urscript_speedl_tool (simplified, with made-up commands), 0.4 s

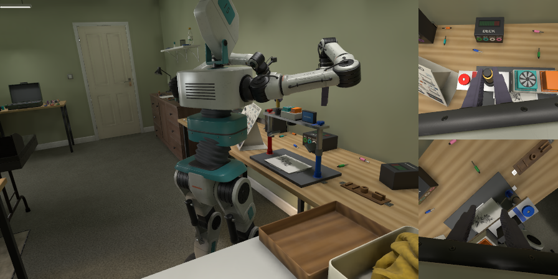R 534 239 1263, -1 100 0, -45 0 -89, 54. L 358 237 1441, 49 81 32, 55 0 -84, 18. Base. Camera 576, -2 29 96, 100 7 0

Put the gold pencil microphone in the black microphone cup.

right: speedl(in_tool([0.000, 0.000, 0.000, 0.00, 0.00, 0.00]), a=5)
right: rq_move(148)
left: speedl(in_tool([-0.010, -0.002, 0.011, 0.00, 0.00, 0.00]), a=5)
left: rq_move(255)
set_base([0.000, 0.000, 0.000])
